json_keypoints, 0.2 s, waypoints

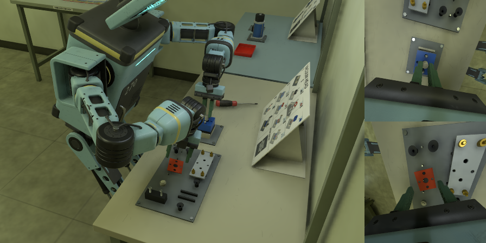R 364 -207 62, -21 -4 -98, 95 21 -22, 62. L 396 43 98, 0 -21 -98, -100 0 0, 14. Base. Camera 694 -1068 856, -28 77 -57, 94 35 1
{"right": {"points": [390.2, -202.7, 179.2, 325.5, -216.0, 71.0, 403.4, -198.5, 53.2]}, "left": {"points": [395.5, 67.9, 215.9, 378.6, 43.1, 98.5, 412.7, 43.1, 98.5]}, "base": [0.0, 0.0, 0.000]}

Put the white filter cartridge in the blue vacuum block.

{"right": {"points": [390.2, -202.9, 179.0, 325.5, -216.2, 70.8, 403.3, -198.7, 53.0]}, "left": {"points": [398.5, 68.9, 213.0, 387.3, 44.6, 95.6, 407.3, 44.7, 95.4]}, "base": [0.1, 0.0, 0.000]}
